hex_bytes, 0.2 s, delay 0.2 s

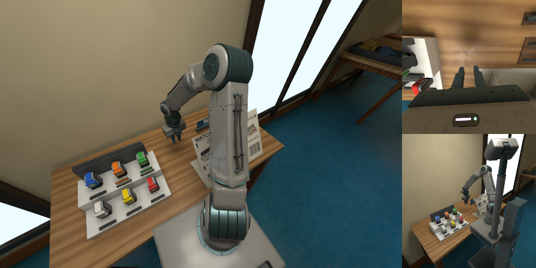R -134 623 520, 0 100 0, 80 1 60, 22. Base. Camera 787, 0 74 67, 100 0 0

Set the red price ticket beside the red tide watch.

761A638C58147FD493CCE800800800
